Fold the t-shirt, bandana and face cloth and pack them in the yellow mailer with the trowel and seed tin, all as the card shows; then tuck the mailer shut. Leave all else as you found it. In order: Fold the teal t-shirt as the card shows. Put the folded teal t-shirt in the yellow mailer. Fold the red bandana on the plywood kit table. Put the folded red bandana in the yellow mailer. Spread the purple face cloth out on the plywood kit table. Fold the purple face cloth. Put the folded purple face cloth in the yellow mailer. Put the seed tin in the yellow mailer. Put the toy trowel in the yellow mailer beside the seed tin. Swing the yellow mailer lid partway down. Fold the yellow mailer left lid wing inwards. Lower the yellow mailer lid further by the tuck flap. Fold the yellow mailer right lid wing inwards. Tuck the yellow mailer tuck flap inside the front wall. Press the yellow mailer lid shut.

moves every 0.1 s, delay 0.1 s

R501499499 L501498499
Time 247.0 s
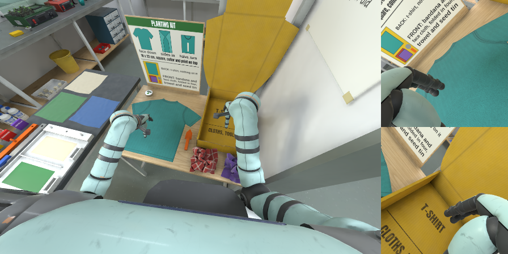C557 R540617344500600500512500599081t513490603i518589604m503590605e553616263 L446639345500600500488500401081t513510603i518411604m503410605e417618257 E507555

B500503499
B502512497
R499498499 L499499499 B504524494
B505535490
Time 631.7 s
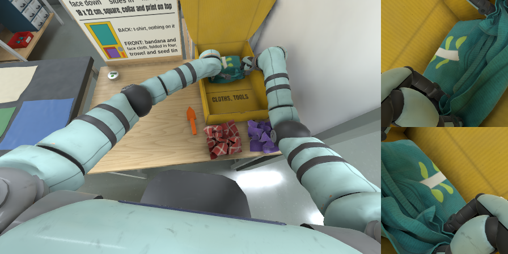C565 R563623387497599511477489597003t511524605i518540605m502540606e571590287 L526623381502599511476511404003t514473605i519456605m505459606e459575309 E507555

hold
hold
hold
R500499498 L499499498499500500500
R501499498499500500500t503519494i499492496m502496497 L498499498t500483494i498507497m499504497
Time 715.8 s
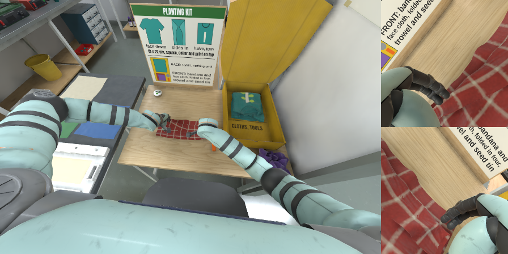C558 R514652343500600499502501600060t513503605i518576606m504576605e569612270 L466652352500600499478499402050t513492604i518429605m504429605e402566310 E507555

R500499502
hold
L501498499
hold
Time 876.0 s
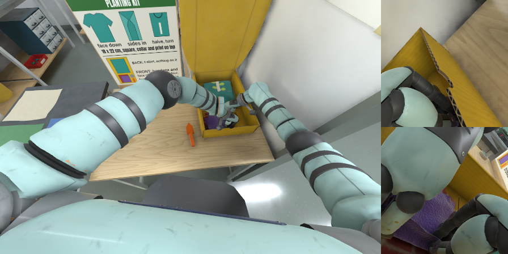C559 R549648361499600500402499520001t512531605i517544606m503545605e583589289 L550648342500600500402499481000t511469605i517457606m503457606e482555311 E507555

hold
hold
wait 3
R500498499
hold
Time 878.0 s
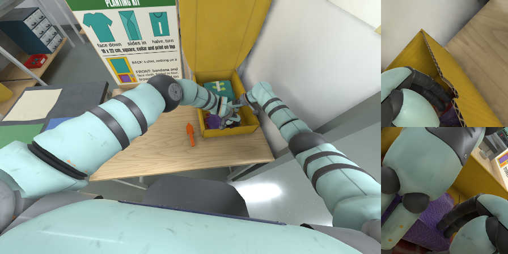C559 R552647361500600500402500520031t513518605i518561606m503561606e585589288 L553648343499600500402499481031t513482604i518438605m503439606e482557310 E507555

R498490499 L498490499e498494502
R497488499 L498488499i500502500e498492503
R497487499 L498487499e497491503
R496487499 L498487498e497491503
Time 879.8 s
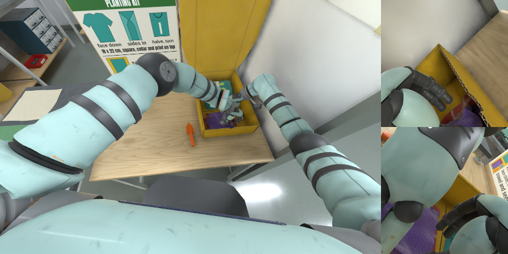C559 R549637361499600500402499520031t513518605i518561606m503561606e586590288 L552637342500600500402500481030t513482604i518439605m503439606e480546313 E507555

Re477511499
Re476509500
Re477507501
hold
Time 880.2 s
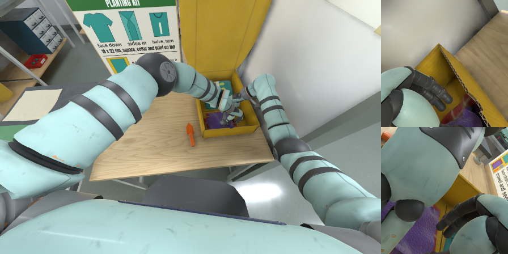C559 R549637361499600500402499520030t513518605i518561606m503561606e576595287 L552637342500600500402500481030t513482604i518439605m503439606e480546313 E507555

hold
hold
hold
Le504499497
hold
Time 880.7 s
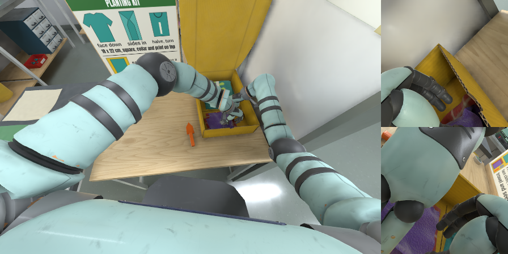C559 R549637361500600500402500520030t513518605i518561606m503561606e573596287 L552637342500600500402500481030t513482604i518439605m503439606e480546313 E507555

Le507499496
hold
Le508498495
R498495500 L498495499
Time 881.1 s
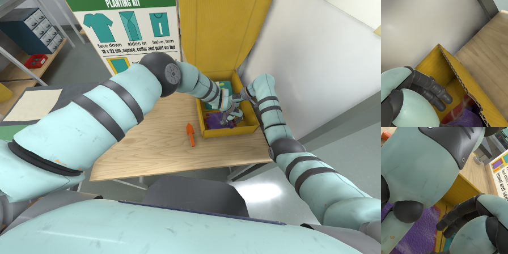C559 R549637361500600500402500520030t513518605i518561606m503561606e573596287 L552637343500600500402500481030t513482604i518439605m503439606e482545312 E507555

R498491501 L499491498
R498489501 L498490497
R497488501 L497488497
R497487501 L495487497
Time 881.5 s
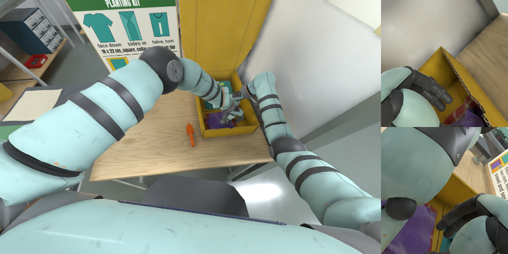C559 R549635362500600500402500520030t513518605i518561606m503561606e573595288 L552635342500600500402500481030t513482604i518439605m503439606e483541311 E507555

R497486501 L494487498
R496486500500499499500 L493486497
R495486500 L492485497500499500500
R495487500 L490485497
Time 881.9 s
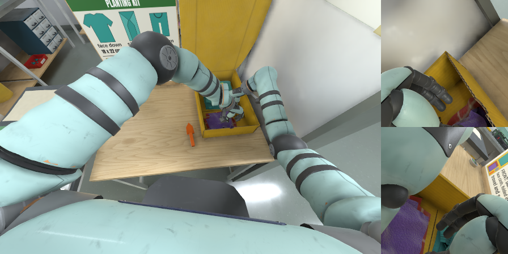C559 R548630363500600500402500519030t513518605i518561606m503561606e573594289 L550630341500600500402500481030t513482604i518439605m503439606e481535312 E507555

R495488499 L489485497
R494490499 L487486497
R493493499 L485486497
R492496497500503500500 L481486497500498500500
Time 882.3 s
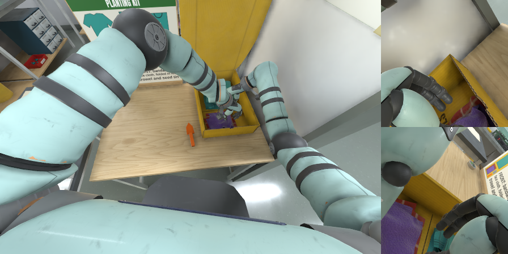C559 R546625363501600500402501519030t513518605i518561606m503561606e573593290 L546624340500600500402500480030t513482604i518439605m503439606e477528314 E507555

R490498496500506500500 L475486497500496500500
R487498493500508500500e502509493 L466486497500495500500
R485498491500508500500e502510491 L458486496499494500500
R484498489501508500500e499511489 L451487496499494500500
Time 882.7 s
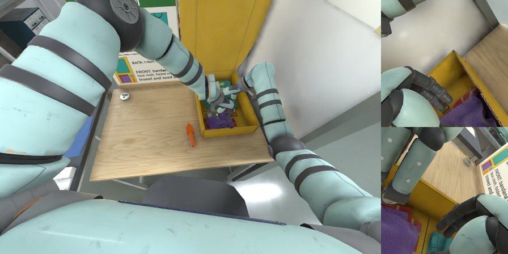C559 R543624362501600500403501525030t513518605i518561606m503561606e573596288 L536619340500600501403500476030t513482604i518439605m503439606e466520316 E507555

R483498488501509500500e501511488 L446487497500494500500
R485499486500509500500e506509489 L445488497500494501500
R489499484499510500500e506510488 L446489497499494501500
R494499484500511500500 L451491498499493500500
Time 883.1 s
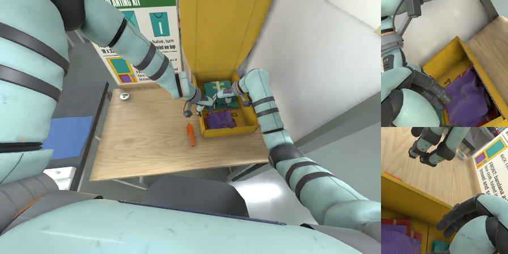C559 R535624357501600501408501539030t513518605i518561606m503561606e575601282 L512613338500600501406501465030t513482604i518439605m503439606e445513318 E507555

R498499484500511501500 L456492500500493501500
R503499483500513501500 L460492503500493501500
R507499480500515500500 L463493506499492501500
R510499477500515500500 L465493510499492501500
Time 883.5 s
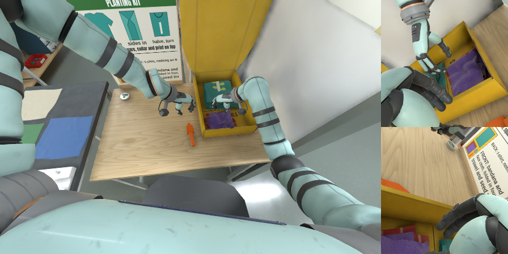C559 R534624351501600500415500553030t513518605i518561606m503561606e577606274 L494609339500600501410501457030t513482604i518439605m503439606e426509314 E507555

R512500475499515500500 L465493513500492500500
R515501473499515500500 L466494515500492500500
R516500471500515500500e504513469 L467494516500492501500
R518500469500516500500e502513467 L468494517500492501500
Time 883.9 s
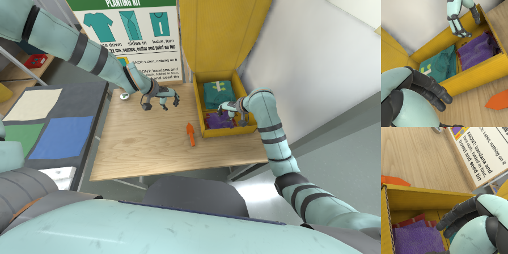C559 R539624341501600500431500572030t513518605i518561606m503561606e580612262 L478607344501600500416500446030t513482604i518439605m503439606e415507310 E507555

R519501470499515500500e502510467 L470495518500492501500
R515501476499512500500e502506475 L478496514501493500500
R510500484500508499500e501504483 L486497509501495500500
R508501488500506499500 L488498507500497501500
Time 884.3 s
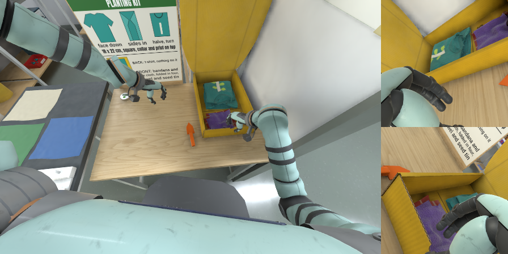C559 R547625327500600500451500587030t513518605i518561606m503561606e581617248 L464605353500600500424500435030t513482604i518439605m503439606e410506307 E507555

R508500488499506500500 L489498506500497501500
R508499488500506500500 L490497505500497500500e494502497
R509500485500506500500 L488497506501496500500e495502497
R510501482500507500500 L485497507501495501500e480512494
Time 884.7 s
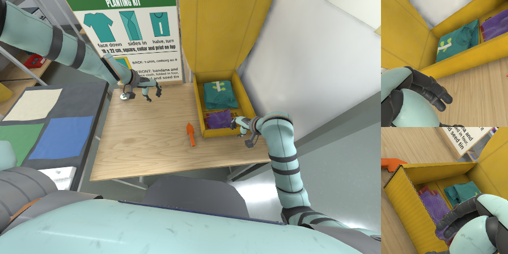C559 R550626322500600500458500591030t513518605i518561606m503561606e581619242 L459605355500600500427500432030t513482604i518439605m503439606e409505305 E507555

R512502481500509500500 L482497507500495500500e469522491
R515504477500510500500 L476498508498495500500e464526488
R518508472500511499500 L471497509498494500500e466525486
R520512468499511499500 L473497510499493500500e476521489
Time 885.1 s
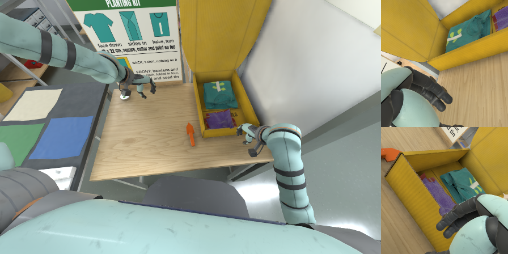C559 R556627313500600500472500596030t513518605i518561606m503561606e581620230 L450604360500600501433500426030t513482604i518439605m503439606e399512302 E507555

R523515467499511500500 L475497512500492500500e482517491
R524516467500511500500 L476497512501493500500e486513492
R525517468500511500500 L477497511501493500500
R526516470500511500500 L478497510500493500500
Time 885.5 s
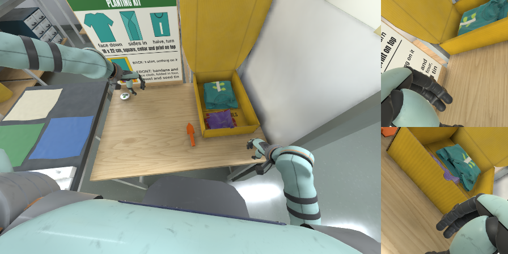C559 R565633301500600499487501599030t513518605i518561606m503561606e581617209 L440604365500600500440500420030t513482604i518439605m503439606e390519297 E507555

R526515472500511500500 L480498510500493500500
R526512474500510500500 L481498510500493500500
R526508477500510499500 L482498509500493501500
R527505480500510499500 L484498509501494501500
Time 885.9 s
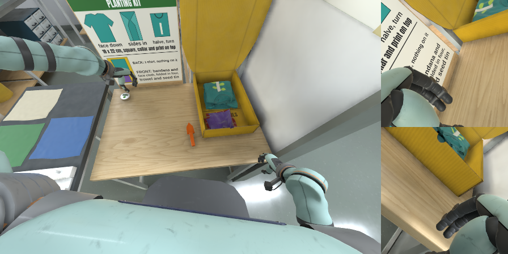C559 R577641287500600500506500600030t513518605i518561606m503561606e580610192 L429603371500600499450500413030t513482604i518439605m503439606e388521296 E507555

R528502483500510500500 L486498508501495500500
R529500486500510500500 L487498507500495500500
R530499487500511500500 L488498507500496500500
R531498488500510500500 L489498507501496500500
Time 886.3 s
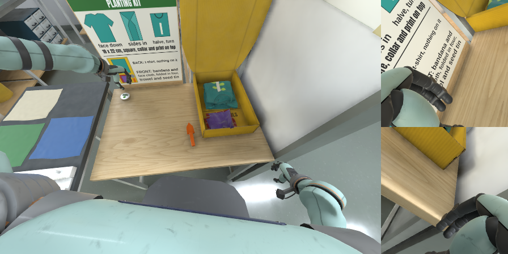C559 R588643280500600500519500598030t513518605i518561606m503561606e579605184 L423603374500600500457500410030t513482604i518439605m503439606e387522296 E507555

R531498490500509499500 L489499505500496500500
R531498491500509499500e502499499 L490498505500497501500
R531498492500509500500 L492498505500497501500
R530498493500509500500 L492498505501497500500
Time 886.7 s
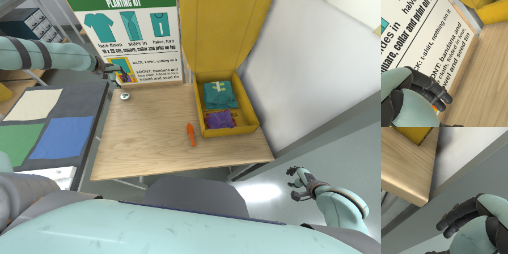C559 R604642275500600500535500594030t513518605i518561606m503561606e581603182 L418603378500600499463499407030t513482604i518439605m503439606e387524297 E507555

R529498494500508499500 L493498504501497500500e502497501
R528497495500507499500 L493498503500497500500
R527497495500507500500 L495498503500497500500
R525497496500506500500 L495499503
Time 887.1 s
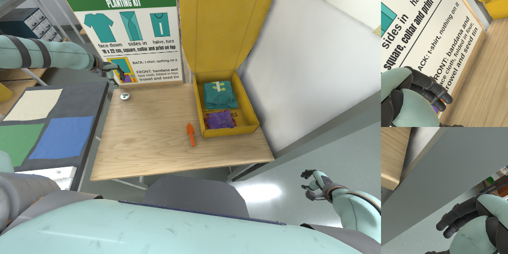C559 R617642273500600500547500589030t513518605i518561606m503561606e584602182 L414603380500600500468500405030t513482604i518439605m503439606e388524297 E507555

R523497497500505499500 L496498503500498500500
R521497498500505499500 L496498502500498500500
R519497498500505500500 L496498501500498500500
R513497498500503500500 L498498500
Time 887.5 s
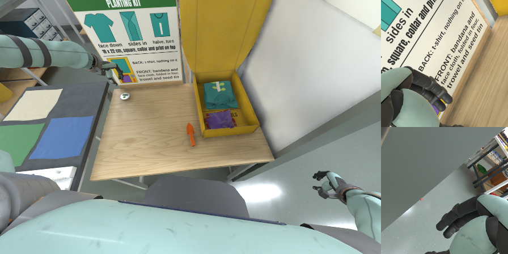C559 R627641272500600499554500584030t513518605i518561606m503561606e588601184 L412603382500600500470500404030t513482604i518439605m503439606e388524298 E507555

hold
R501498499 L500498499
hold
R500499499
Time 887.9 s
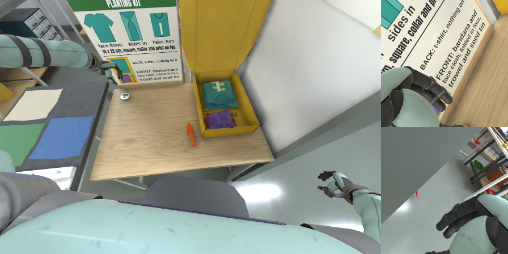C559 R631641271500600499556501583030t513518605i518561606m503561606e590600184 L412603382500600500472500404030t513482604i518439605m503439606e388524298 E507555

R500501499 L500501499e499504500
R500507499e504503499 L500507499e494516498
R500513499499501500500e508505497 L500514499e490528496
R500519499e508508497 L500519500e490534497
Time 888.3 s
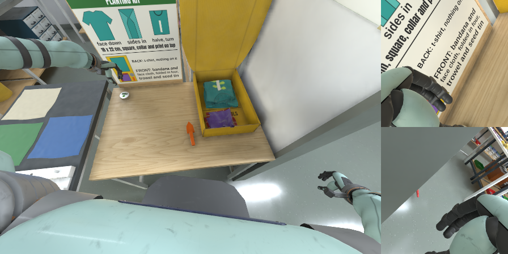C560 R631641270500600499556501583030t513518605i518561606m503561606e590599183 L412604381500600499472499404030t513482604i518439605m503439606e387525297 E507555

R500524499e506510497 L500524500500500500500e491537498
R500523499e505511498 L500523499e492533499
R500519499e504512499 L500519499e494528499
R500519499e504512499 L500519499500500500500e494528499
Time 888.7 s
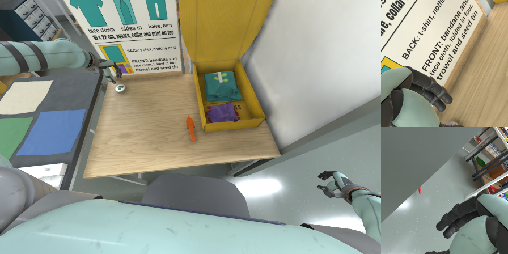C562 R630642266500600498557502582030t513518605i518561606m503561606e593593178 L411605377500600499472499404030t513482604i518439605m503439606e383530292 E507555

R500519499e504512499 L500518499e494528499
R500520499e504512500 L500519499e494528499
R500519499e504512500 L500519499e494527499
R500520499e504511500 L500519499e494528499
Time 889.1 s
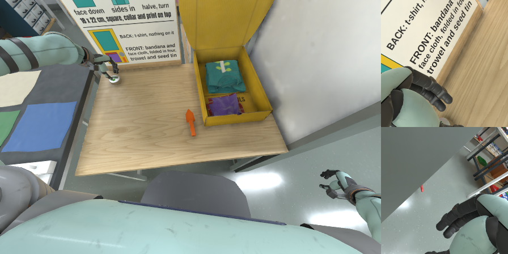C564 R629640260500600498557501582030t513518605i518561606m503561606e594587172 L410604372500600499472499404030t513482604i518439605m503439606e379532286 E507555

R500518500e504510500 L500516499e494528498
R500512500e505507500 L500510498501500500500e494524497
R500505499501500500500e505501499 Le495517496
R500500499 L500497498
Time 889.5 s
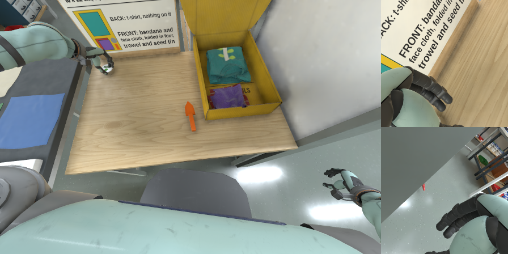C567 R629637256500600498557501582030t513518605i518561606m503561606e595582167 L410600366500600499472499404030t513482604i518439605m503439606e376534279 E507555

hold
hold
hold
L500501501i500499500m500499500
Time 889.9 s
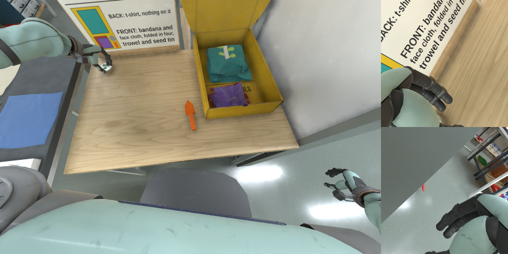C567 R629636255500600499557501582030t513518605i518561606m503561606e596580166 L409598365500600500472500404030t513482604i518439605m503439606e375534278 E507555

L498500503t500506500i500494500m500494500
L496499504t500511500i500488500m500488500
L494499506t500516500i500484500m500484500
L493500508t500518500i500483500m500483500
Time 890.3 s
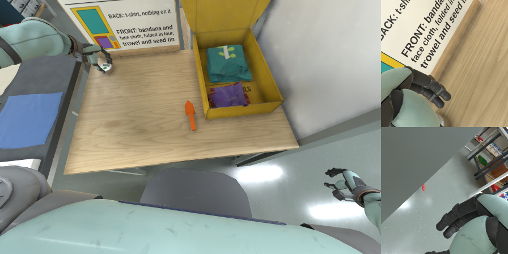C567 R629636255500600499557501582030t513518605i518561606m503561606e596580166 L408598367500600500472499404046t513489605i518431605m503431606e376534279 E507555

L491501510t500514500m500487499
L491501512i500493500
L490501512501500500500
L490502512
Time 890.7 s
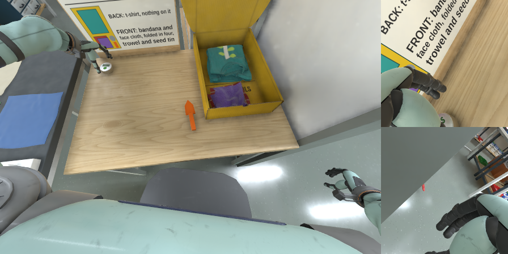C567 R629636255500600499557501582030t513518605i518561606m503561606e596580166 L404599372500600499472500404077t512506605i518415605m503416605e377537282 E507555

L489503512
L489503513
L490504512
L491505511
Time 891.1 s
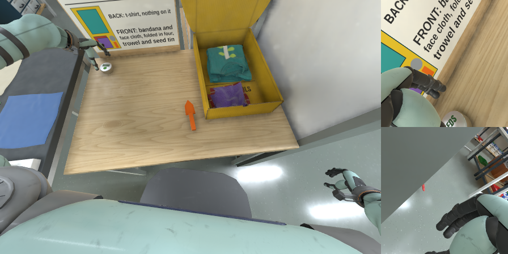C567 R629636255500600499557501582030t513518605i518561606m503561606e596580166 L400601378500600500472500404078t513506605i518415606m503415605e379540285 E507555

L491506510
L492508509
L493508508
L495507507
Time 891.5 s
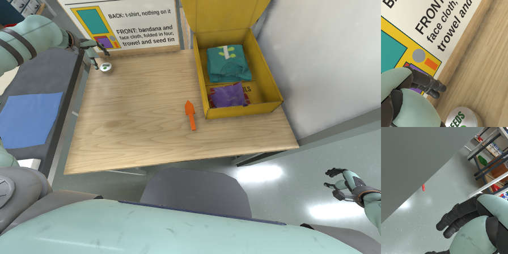C567 R629636255500600499557501582030t513518605i518561606m503561606e596580166 L396604382500600500472500404078t513506605i518415606m503415605e382545289 E507555

L496505505
L496504503
L498502501
hold
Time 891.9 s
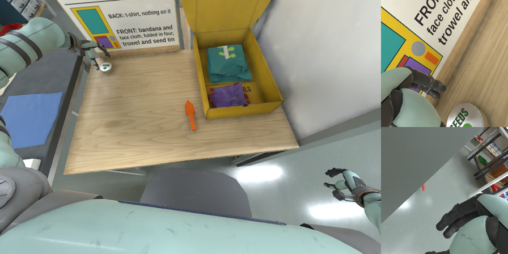C567 R629636255500600499557501582030t513518605i518561606m503561606e596580165 L394607385500600500472500404078t513506605i518415606m503415605e385548292 E507555

hold
L499501500
L498504500
L497506500
L497508501
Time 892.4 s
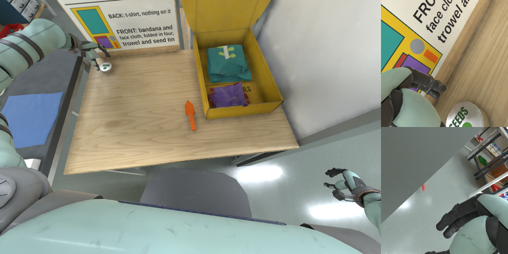C567 R629636255500600499557501582030t513518605i518561606m503561606e596580166 L393609386500600500472500404078t513506605i518415606m503415605e385549292 E507555

L498510501
L500510500
L500510499
L500510498
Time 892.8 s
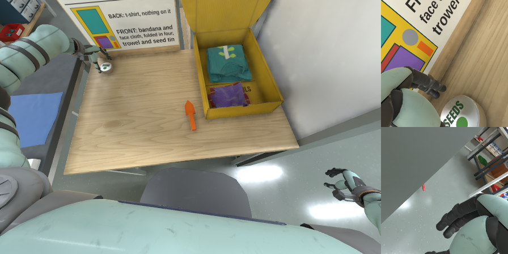C567 R629636255500600499557501582030t513518605i518561606m503561606e596580165 L392613386500600500472500404078t513506605i518415606m503415605e387552294 E507555

L500508499
L500505499
hold
hold
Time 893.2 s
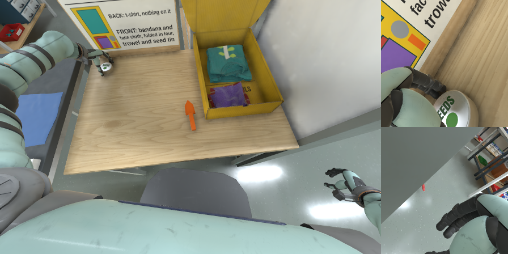C567 R629636255500600499557501582030t513518605i518561606m503561606e596580165 L392618386500600500472500404078t513506605i518415606m503415605e388555294 E507555

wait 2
Lt500498500i500502500m500504501
Lt500492500i500507500m500509501
Lt500489500i500511500m500512500
Lt500490500i500510500m500511500
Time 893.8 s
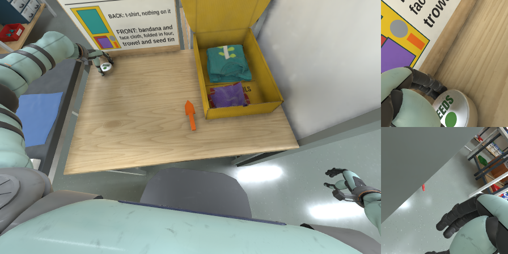C567 R629636255500600499557501582030t513518605i518561606m503561606e596580165 L392618386500600500472500404071t513503605i518418606m503419606e387555294 E507555

Lt500491500i500509500m500505500
Lt500497500i500503500m500505500
Lt500499500i500499500m500501500
Lt500494500i500502500m500503499
Lt500487500i500506500m500504499
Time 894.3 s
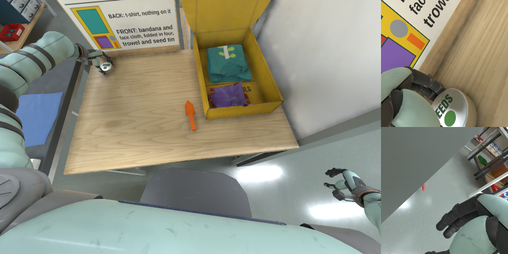C567 R629636255500600499557501582030t513518605i518561606m503561606e596580165 L392618386500600500472500404055t513495605i518427606m503429606e387555294 E507555

Lt500487499i500508499
Lt501487499i499508499m501506499
hold
hold
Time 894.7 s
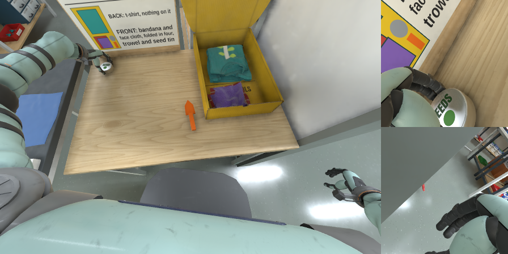C567 R629636255500600499557501582030t513518605i518561606m503561606e596580165 L392618386500600500472500404052t513493605i518428605m503429605e387555294 E507555

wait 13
L501498499
hold
hold
L501491499
L501483498
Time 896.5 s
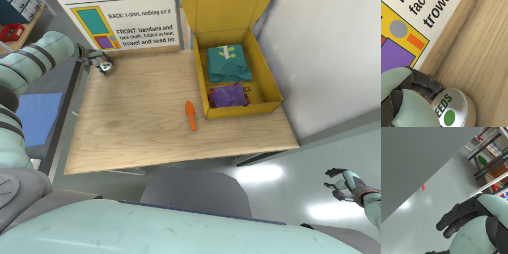C567 R629636255500600499557501582030t513518605i518561606m503561606e596580165 L392618386500600500472500404052t513493605i518428605m503429605e387555294 E507555

L502481497t499487499i500508500
L502481497
L504483496500501500500
L507485495500502500500
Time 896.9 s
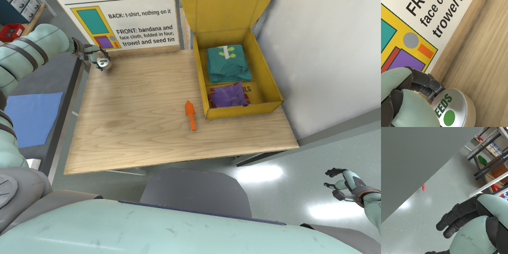C567 R629636255500600499557501582030t513518605i518561606m503561606e596580165 L393612386500600500472500404052t513493605i518428605m503429605e385551292 E507555

L512486493500502499500
L515486491500502499500
L520487490500503500500e495488495
L526487489500503500500t502487500e496486495
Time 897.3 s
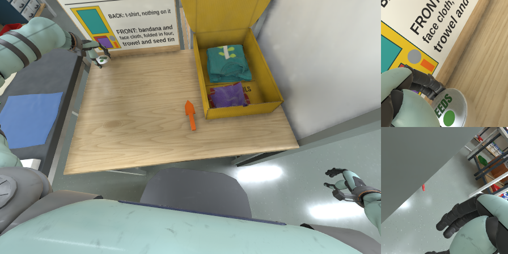C567 R629636255500600499557501582030t513518605i518561606m503561606e596580165 L398605383500600500469500405052t512493605i518429605m504429605e383546290 E507555

R501499499 L531487487500503500500
L535487485499503500500
L538489485499503499500
L541490485500504499500
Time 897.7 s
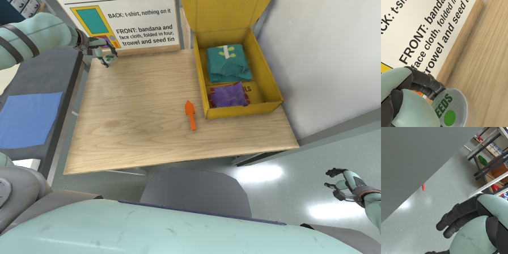C567 R629636255500600499557501582030t513518605i518561606m503561606e596580165 L411600377500600500465500406052t513494605i518428605m504429605e381540288 E507555

L542490485500504500500
L542491485500504500500
L540492485500504500500
L539492487500504499500
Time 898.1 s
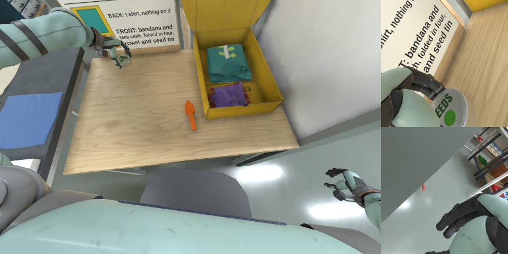C567 R629636255500600499557501582030t513518605i518561606m503561606e596580165 L430597371500600500459500409052t513494605i518428605m504429605e382538289 E507555

L540493487499504499500
L541493487499505500500e511499513
L541492487500505500500e513498514
L543492488500505499500e514501515
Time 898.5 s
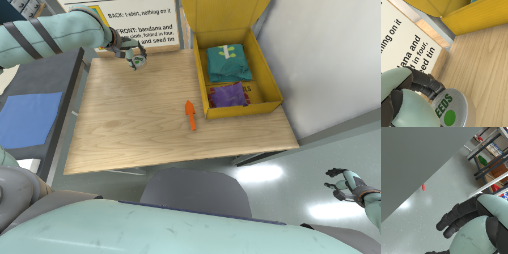C567 R629635255500600499557501582030t513518605i518561606m503561606e596579165 L448594365500600500453500411052t513494605i518428605m504429605e385538293 E507555

L544493488500505499500e517502517
L544495488500505500500
L544494488500505500500
L544495488500504499500
